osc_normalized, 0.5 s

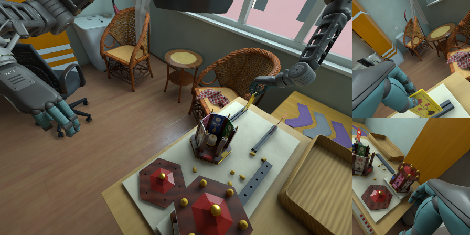R 571 -339 1145, 0 0 -100, 50 87 0, 63, tips 15 8 124, 23 86 125, 6 86 126, -10 40 66. L 177 370 956, -8 -7 -99, 76 65 -11, 0, tips 15 -39 124, 24 -52 126, 6 -53 125, -10 -41 58. Base. Camera 819 -97 1438, -68 7 -73, 3 100 7

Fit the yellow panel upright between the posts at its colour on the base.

[0.000, 0.000, 0.000, 0.000, 0.000, 0.000, -0.30, 0.000, 0.000, 0.000, 0.000, 0.000, 0.000, 0.000, 0.000, 0.000, 0.000, 0.000, 0.000, 0.633, -0.257, 0.385, 0.000, 0.000, 0.000, 1.00, 0.000, 0.000, 0.000, 0.000, 0.000, 0.000, 0.000, 0.000, 0.000, 0.000, -0.004, -0.010, 0.000, 0.000, 0.000]
